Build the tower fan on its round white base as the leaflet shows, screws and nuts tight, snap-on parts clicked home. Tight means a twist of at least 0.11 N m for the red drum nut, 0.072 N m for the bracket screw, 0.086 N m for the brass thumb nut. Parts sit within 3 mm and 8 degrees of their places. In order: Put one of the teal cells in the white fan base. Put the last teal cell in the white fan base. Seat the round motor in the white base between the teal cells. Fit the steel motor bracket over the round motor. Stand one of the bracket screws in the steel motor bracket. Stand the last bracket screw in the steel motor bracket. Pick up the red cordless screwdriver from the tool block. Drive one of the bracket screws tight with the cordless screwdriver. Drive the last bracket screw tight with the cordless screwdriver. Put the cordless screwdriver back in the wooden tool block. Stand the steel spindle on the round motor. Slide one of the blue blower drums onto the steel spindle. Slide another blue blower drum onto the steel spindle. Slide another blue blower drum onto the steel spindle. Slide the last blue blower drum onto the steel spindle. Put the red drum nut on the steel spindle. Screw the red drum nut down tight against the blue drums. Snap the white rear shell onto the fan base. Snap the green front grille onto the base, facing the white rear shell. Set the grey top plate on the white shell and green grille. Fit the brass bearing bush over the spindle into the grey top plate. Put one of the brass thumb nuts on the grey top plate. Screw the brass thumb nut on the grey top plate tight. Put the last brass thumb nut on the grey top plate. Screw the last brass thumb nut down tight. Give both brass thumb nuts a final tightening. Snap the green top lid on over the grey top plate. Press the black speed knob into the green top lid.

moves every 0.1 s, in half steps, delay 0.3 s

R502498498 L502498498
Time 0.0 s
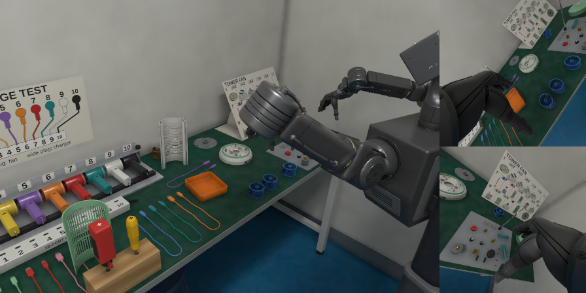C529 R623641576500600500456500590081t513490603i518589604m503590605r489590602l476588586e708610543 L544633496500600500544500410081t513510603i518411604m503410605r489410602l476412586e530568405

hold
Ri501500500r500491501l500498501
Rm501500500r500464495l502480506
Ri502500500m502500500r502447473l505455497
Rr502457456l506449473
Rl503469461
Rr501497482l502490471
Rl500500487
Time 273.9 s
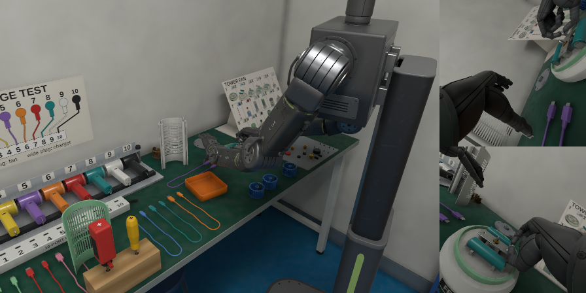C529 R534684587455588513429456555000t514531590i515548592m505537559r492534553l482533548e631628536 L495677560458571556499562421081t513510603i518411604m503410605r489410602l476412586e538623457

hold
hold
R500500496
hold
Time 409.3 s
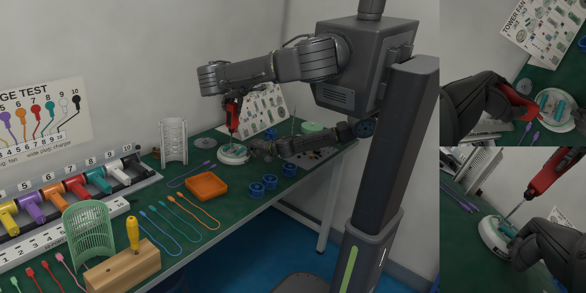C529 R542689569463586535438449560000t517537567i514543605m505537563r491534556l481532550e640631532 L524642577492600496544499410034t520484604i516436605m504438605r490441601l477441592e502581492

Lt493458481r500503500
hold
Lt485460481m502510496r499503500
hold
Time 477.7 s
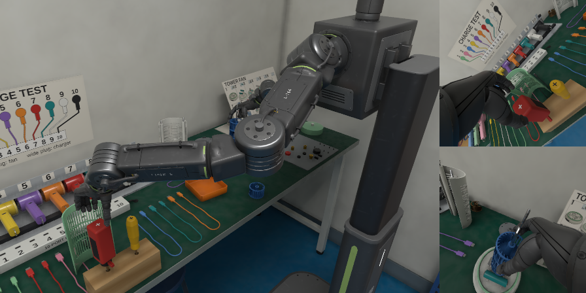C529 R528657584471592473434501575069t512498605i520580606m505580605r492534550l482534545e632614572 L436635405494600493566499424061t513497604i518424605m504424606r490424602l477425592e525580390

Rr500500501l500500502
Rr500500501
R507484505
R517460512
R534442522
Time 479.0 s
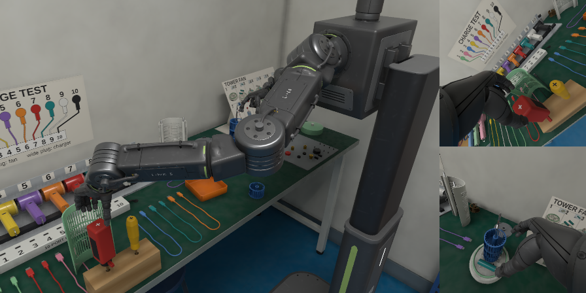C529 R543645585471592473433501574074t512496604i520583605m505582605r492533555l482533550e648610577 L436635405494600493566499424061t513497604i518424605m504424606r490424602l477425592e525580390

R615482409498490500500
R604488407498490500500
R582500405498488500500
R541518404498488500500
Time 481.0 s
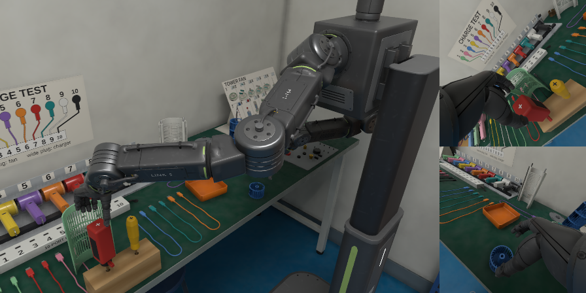C529 R546676512478592467417500555074t512496604i520583605m505582605r492533555l482533550e647629538 L436635405494600493566499424061t513497604i518424605m504424606r490424602l477425592e525580390

hold
hold
hold
hold
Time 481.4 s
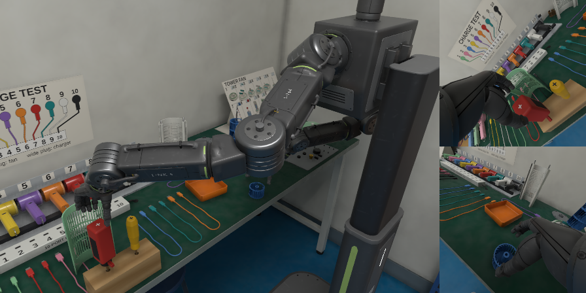C529 R545679511478592467417500555074t512496604i520583605m505582605r492533555l482533550e646630537 L436635405494600493566499424061t513497604i518424605m504424606r490424602l477425592e525580390

R502500502
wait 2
R500520502t500499500i500501500m500501500
R500538502
R500552502m500501500
R502554500
R502548500
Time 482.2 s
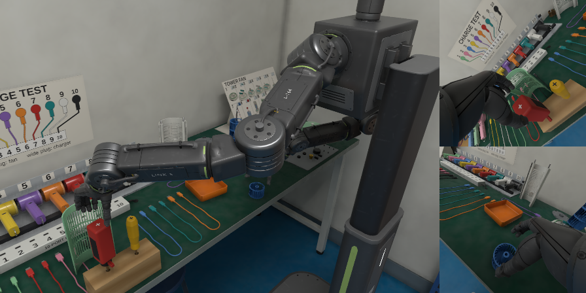C529 R545681511477591467417500555075t512496604i520583605m505583605r492533555l482533550e646630537 L436635405494600493566499424061t513497604i518424605m504424606r490424602l477425592e525580390

R502538500
R502524500
hold
hold
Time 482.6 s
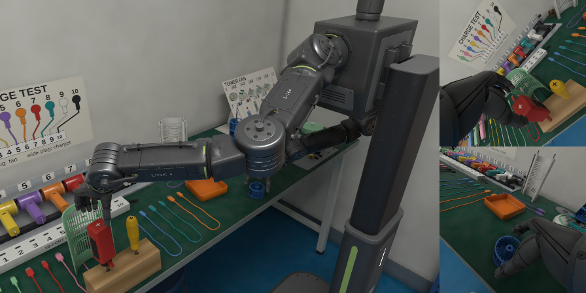C529 R545689511477591466417500555076t512495604i520584605m505583605r492533555l482533550e645630535 L436635405494600493566499424061t513497604i518424605m504424606r490424602l477425592e525580390

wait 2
Rt500503500i500497500m500497500
Rt500505500i500495500m500495500
Rt500505500
Rt500504500i500496500m500495500
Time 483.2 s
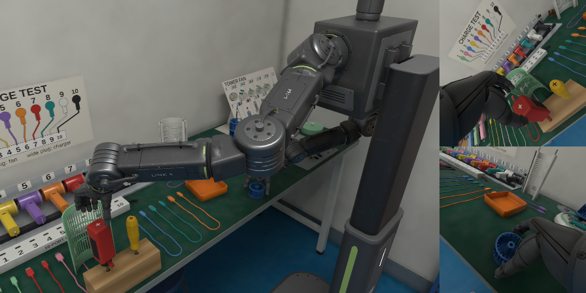C529 R545691511477592467417500555076t512495604i520584605m505583605r492533555l482533550e644630534 L436635405494600493566499424061t513497604i518424605m504424606r490424602l477425592e525580390

Rt500505500i500496500m500495500
Ri500495500m500495500
Rt500504500i500496500m500495500
Rt500504500i500496500m500495500
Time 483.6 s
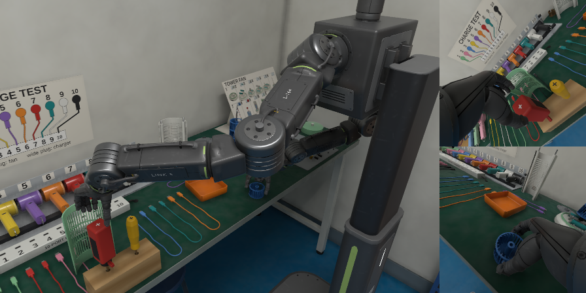C529 R545691511478592467417500555064t512501605i520578605m505577605r492533555l482533550e644630534 L436635405494600493566499424061t513497604i518424605m504424606r490424602l477425592e525580390

Rt500504500i500495500m500495500
Rt500499500i500495500m501500500
Rt501500500i500501500m500499500
Rt500507500i500499500m500497499
Rt501514500i500496500m500494499r500500498l500500498
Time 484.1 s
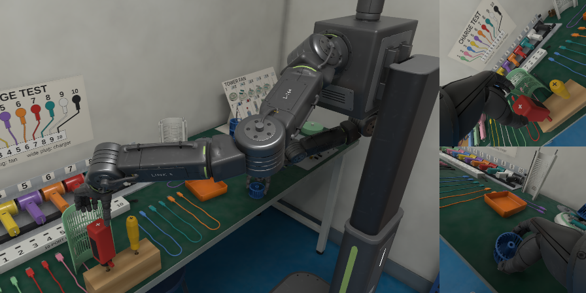C529 R545691511477592467417500555053t512505605i520571605m505571605r492533555l482533550e644630534 L436635405494600493566499424061t513497604i518424605m504424606r490424602l477425592e525580390

Rt500517499i499492500m500492499
Rr500500497
Ri499492499m500491498l501500498
Rr500500498
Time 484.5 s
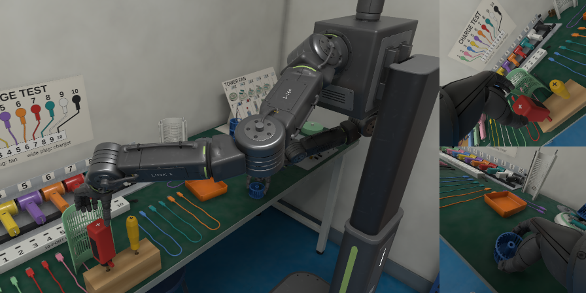C529 R545691511478592467417500555052t513507605i520571605m505571605r492533554l482533549e644630534 L436635405494600493566499424061t513497604i518424605m504424606r490424602l477425592e525580390

Rr500500498l501500498
hold
Rt501516499m500492499r500500498l500500498
hold
R502490500
R502470500r499501498l500501499e503498512
R502442504e508498521
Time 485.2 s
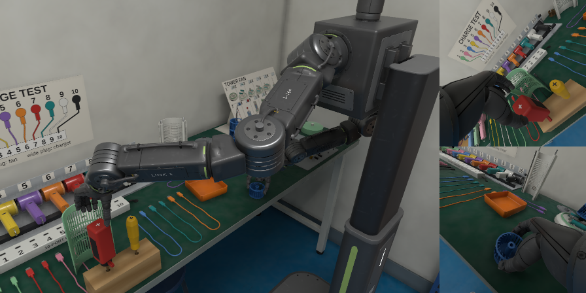C529 R545691511478592467417500555051t512507605i520570605m505570605r492533550l483533546e644630534 L436635405494600493566499424061t513497604i518424605m504424606r490424602l477425592e525580390

R501412510e509496529
R497388524e506494537
R494372536498500500500r500501499l500501499e499490546
R490364547e490488551
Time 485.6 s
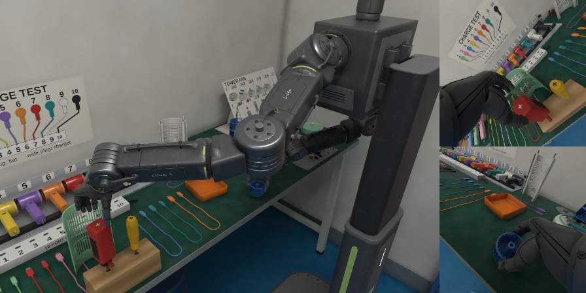C529 R545689511477591467417500555051t512507605i520570605m505570605r492534549l482534544e645630535 L436635405494600493566499424061t513497604i518424605m504424606r490424602l477425592e525580390

R490360553e480488554
R489358555e470486553
R489356557500500500500e459486554
R490366553e456484549
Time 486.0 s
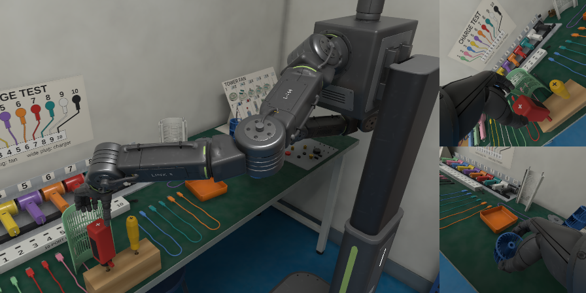C529 R544668516477591466417500556051t512506605i520570605m505570605r492535547l482535543e645629542 L436635405494600493566499424061t513497604i518424605m504424606r490424602l477425592e525580390

R493384545
R492400537e451476555
R492408535e439432622
R490406549500500498500e435392661
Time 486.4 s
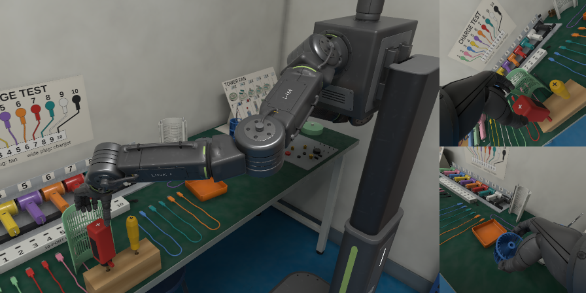C529 R541646525477591466417500556051t512506605i520570605m505570605r492535547l482535543e641626551 L436635405494600493566499424061t513497604i518424605m504424606r490424602l477425592e525580390

R488406569e444368665
R485426597e471364644
R478448616e496366620
R474470634e515384592
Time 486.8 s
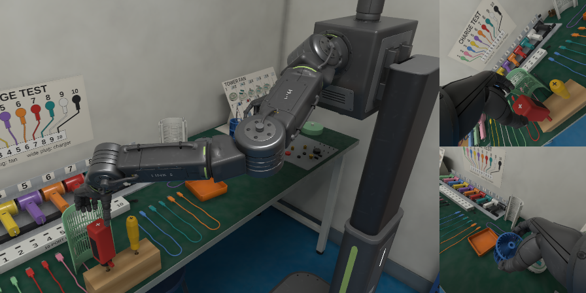C529 R539630531477591466417500556051t512506605i520570605m505570605r492535547l482535543e632618567 L436635405494600493566499424061t513497604i518424605m504424606r490424602l477425592e525580390

R471482644e525410563
R470490650e524442537
R468494649e516466520
R471500644
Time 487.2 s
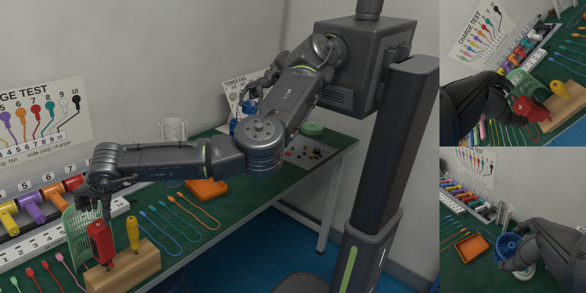C529 R536621545478592466417501556051t512506605i520570605m505570605r492535547l482535543e629597588 L436635405494600493566499424061t513497604i518424605m504424606r490424602l477425592e525580390

R473508630
R483526595502502500500
R491540557
R499536526
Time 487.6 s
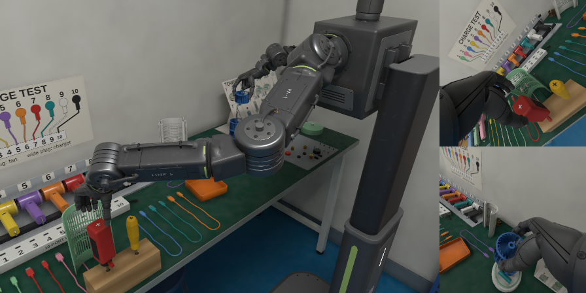C529 R530620572479591466417502556051t512506605i520570605m505570605r492535547l482535543e633589593 L436635405494600493566499424061t513497604i518424605m504424606r490424602l477425592e525580390

hold
hold
R502502500
hold
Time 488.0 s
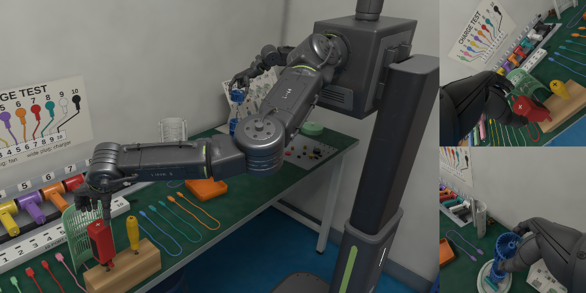C529 R528625584479592466417502556051t512506605i520570605m505570605r492535547l482535543e632589593 L436635405494600493566499424061t513497604i518424605m504424606r490424602l477425592e525580390

hold
R502502500
R502506498502498500500
R502510498504498498500
R502512498
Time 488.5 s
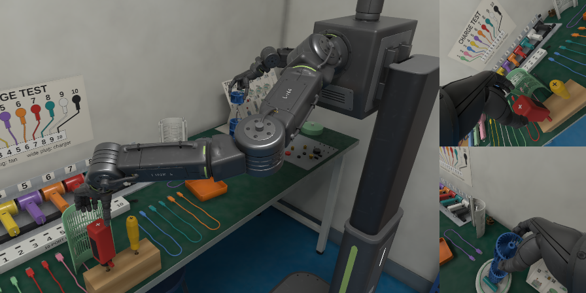C529 R528626584479592466417501556051t512506605i520570605m505570605r492535547l482535543e632590592 L436635405494600493566499424061t513497604i518424605m504424606r490424602l477425592e525580390

R502512498
R504512500
R504510500
R504508500
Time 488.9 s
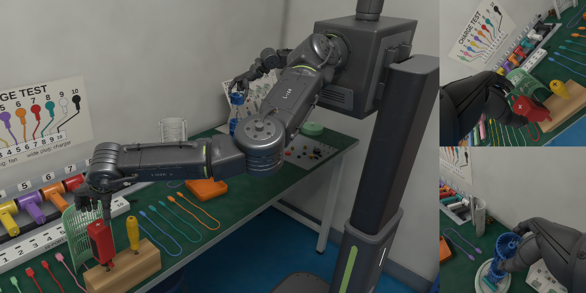C529 R527627584480592468417501556051t512506605i520570605m505570605r492535547l482535543e632590592 L436635405494600493566499424061t513497604i518424605m504424606r490424602l477425592e525580390

hold
hold
hold
hold
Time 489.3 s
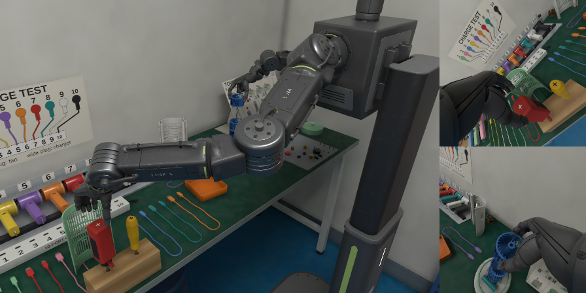C529 R527629584480593468417501556051t512506605i520570605m505570605r492535547l482535543e632591592 L436635405494600493566499424061t513497604i518424605m504424606r490424602l477425592e525580390

hold
hold
R504498498
Rt500516498r500501500
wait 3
R504534500
R504568500
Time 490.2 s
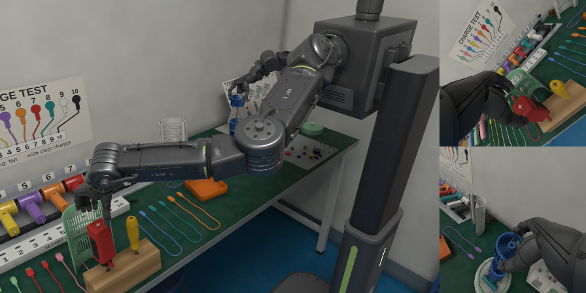C529 R528630584480593468417501556051t512507604i520570605m505570605r492535547l482535543e632591592 L436635405494600493566499424061t513497604i518424605m504424606r490424602l477425592e525580390

R504594498
R504596500
R504574498e494524483
R504548500e495512491
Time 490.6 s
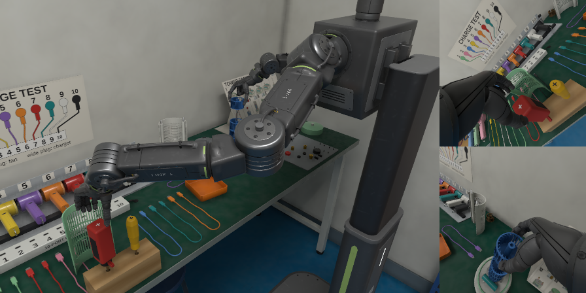C529 R528634584480593468417501555051t512507604i520570605m505570605r492535547l482535543e632593591 L436635405494600493566499424061t513497604i518424605m504424606r490424602l477425592e525580390

R504522500
hold
hold
hold
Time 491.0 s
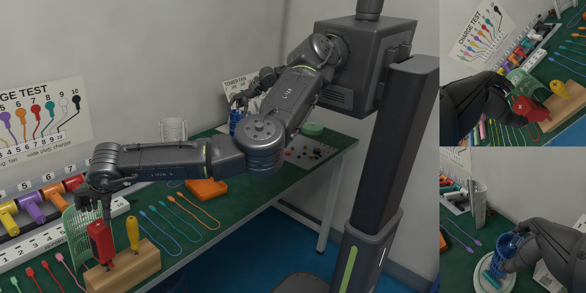C529 R528647584480593468417501555051t512507604i520570605m505570605r492535547l482535543e631597588 L436635405494600493566499424061t513497604i518424605m504424606r490424602l477425592e525580390

Rt500508500i500497500m500496500
Rt500499500i500499500m500499500
Ri500501500m500501500
Rt500499500i500502500m500502500
Rt500499500i500503500m500502500
Rt500498500i500503500m500503500
Rt500493500i500508500m500508500r500500502l500499501
Rt500492500i500510500m500510500r500499503l500498505
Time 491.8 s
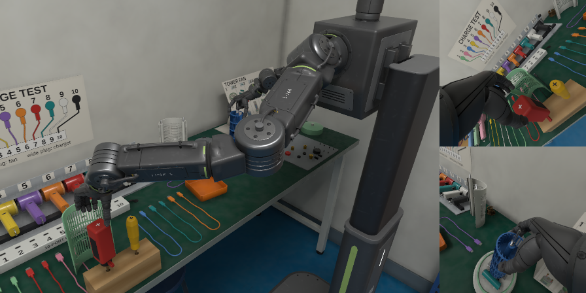C529 R528648584480593468417501556055t512504604i520572605m505572605r492535547l482535543e631597588 L436635405494600493566499424061t513497604i518424605m504424606r490424602l477425592e525580390

Rm500507500r500498504l500499504
Rr500499505
Rl500500501
Rt501500500r500500503l500500501
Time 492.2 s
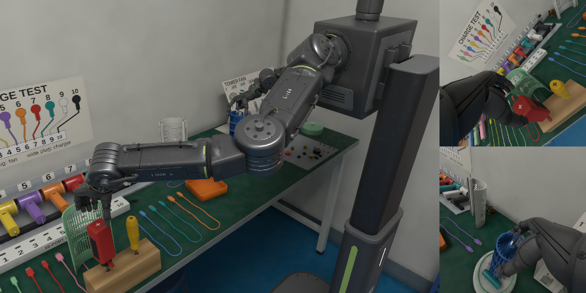C529 R528648584480593468417501556071t512497604i520581605m506581605r492535550l482533546e631597588 L436635405494600493566499424061t513497604i518424605m504424606r490424602l477425592e525580390

Rl500500501
Rr500500502l501500501
Rr500500501l501499502
hold
R505486505
R511464513
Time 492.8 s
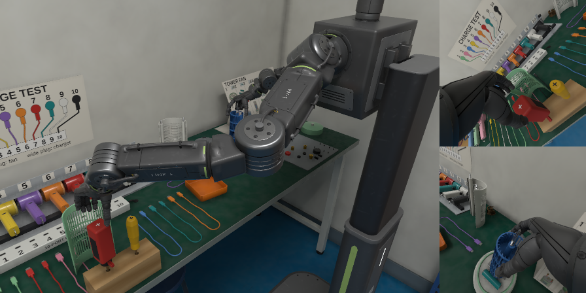C529 R528648584480593468417501556074t513496604i520583605m506582605r492534555l482533549e631597588 L436635405494600493566499424061t513497604i518424605m504424606r490424602l477425592e525580390

R521444529
R533434546
R535442548
R524462533
hold
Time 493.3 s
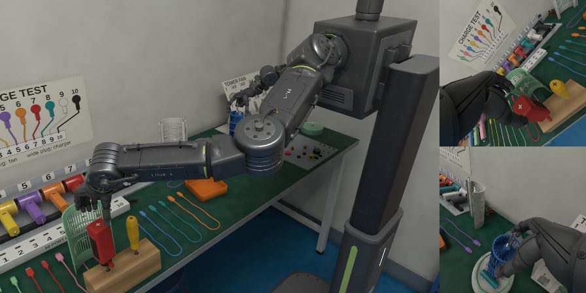C529 R529644586480593468417501556074t513496604i520583605m506582605r492534555l482532550e633595589 L436635405494600493566499424061t513497604i518424605m504424606r490424602l477425592e525580390

R505494505
hold
hold
hold
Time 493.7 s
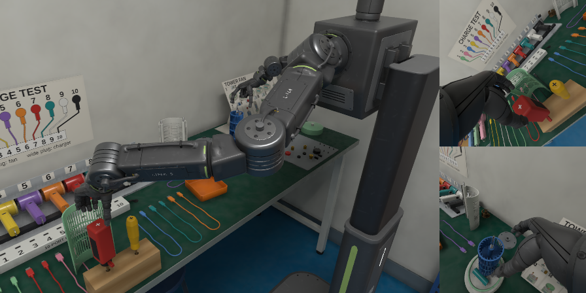C529 R533637592480593468417501556074t513496604i520583605m506582605r492534555l482532550e637591592 L436635405494600493566499424061t513497604i518424605m504424606r490424602l477425592e525580390

R504498500t500499500i499501500m499495500
Rt500497500i496503500m499477494
Rt500495499i494505499m499460476
Rt500495499i494504499m500463462
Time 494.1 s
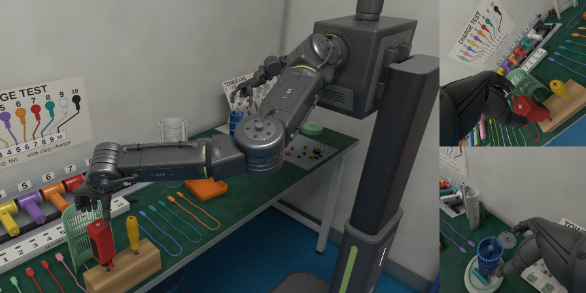C529 R533637592480593468417501556074t513496604i520583605m505582605r492534555l482532550e637591592 L436635405494600493566499424061t513497604i518424605m504424606r490424602l477425592e525580390

hold
Rm501494484
Rm500498494
Rm500500495
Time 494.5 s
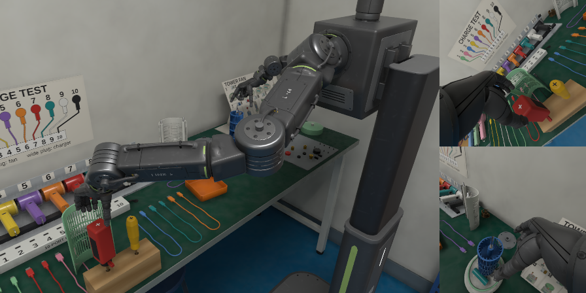C529 R533637592480593468417501556061t513490603i514589604m505539575r492534555l482532550e637591592 L436635405494600493566499424061t513497604i518424605m504424606r490424602l477425592e525580390

R508504499t500502501i500498501
R539524497506500497500t500508501i499492501
R571548492511500493500t500512501i499489501
R598566489515500490500t500511501i500488501
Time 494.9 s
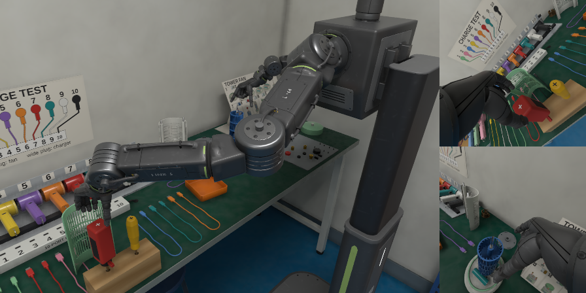C529 R533637592480593468417501556061t513490603i513589604m505537563r492534555l482532550e637591592 L436635405494600493566499424061t513497604i518424605m504424606r490424602l477425592e525580390

R610574487517500490500i500488500
R614578487518500488500t500504499i500489500
R614580487520498488500t500504498i500496499
R612580487520498488500t500507499i500496500
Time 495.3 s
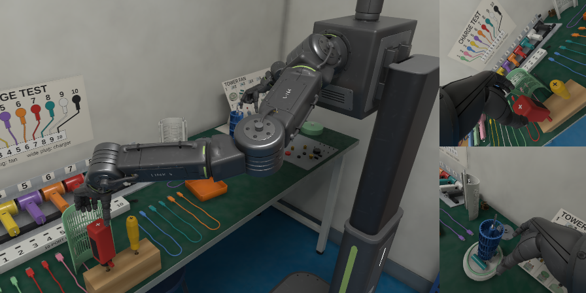C529 R543644591483595474417501556042t513502606i513575606m505537562r492534555l482532550e644592591 L436635405494600493565499424061t513497604i518424605m504424606r490424602l477425592e525580390

R612578487518500488500t500499500i500498500
R613578485518500488500t500503500i501492500m500499499r500500499
R613578485518500488500t500502500i500499500m500499500r499500500e561498475
R614580487520500488500t500504500r500500501
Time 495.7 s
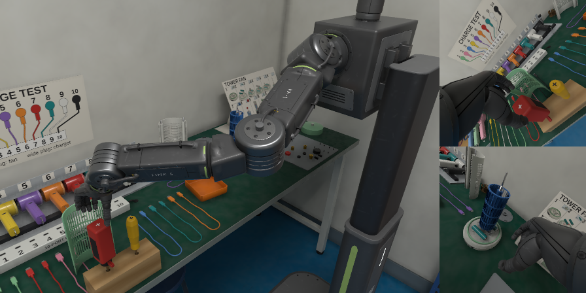C529 R562657590489598484417500555032t513508604i512567605m505537562r492534555l482532550e657594588 L436635405494600493566499424061t513497604i518424605m504424606r490424602l477425592e525580390

R608580487518500488500t500505500m500500501r500500501
R586584490513500489500t500505500i500496500m500501500r500500499
R557582493509498493500t500502500i500501500r500500499
R533562496i500501500
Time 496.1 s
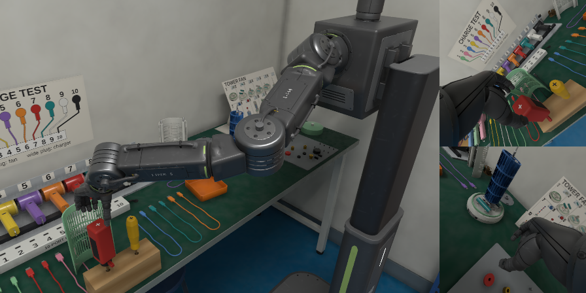C529 R580670588496600495417500556028t513510605i513565605m505536562r492534556l482532550e668594583 L436635405494600493566499424061t513497604i518424605m504424606r490424602l477425592e525580390

hold
hold
hold
hold
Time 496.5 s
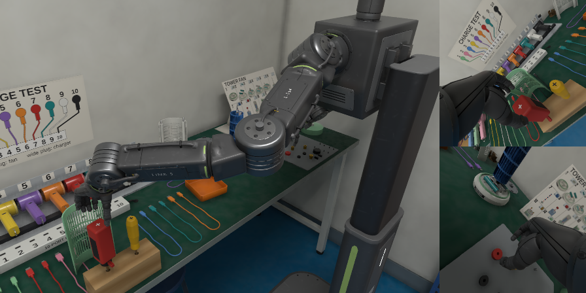C529 R589682587500600499416500555026t513513605i513565605m505537562r492534555l482532550e672597579 L436635405494600493566499424061t513497604i518424605m504424606r490424602l477425592e525580390

hold
hold
hold
R500500500
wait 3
R502524502502502500500
R502548502
R502560500
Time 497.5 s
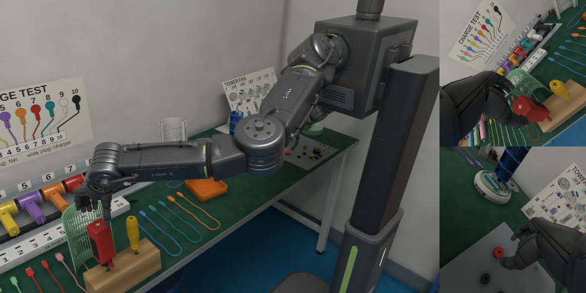C529 R589683587500600500416500555026t513513605i513565605m505537562r492534555l482532550e672598578 L436635405494600493566499424061t513497604i518424605m504424606r490424602l477425592e525580390

R502554500
R502536500
hold
hold
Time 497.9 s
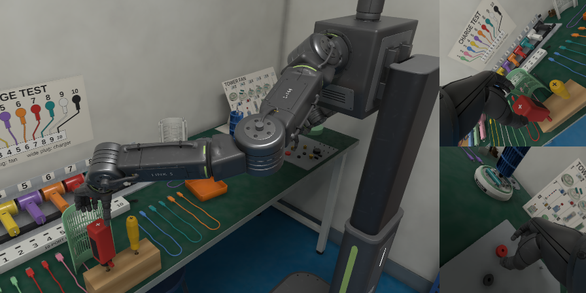C529 R589689587500600500417500556026t513513605i513565605m505537562r492534555l482532550e670601576 L436635405494600493566499424061t513497604i518424605m504424606r490424602l477425592e525580390

hold
hold
Rt500503500i500497500
Rt500505500i500495500
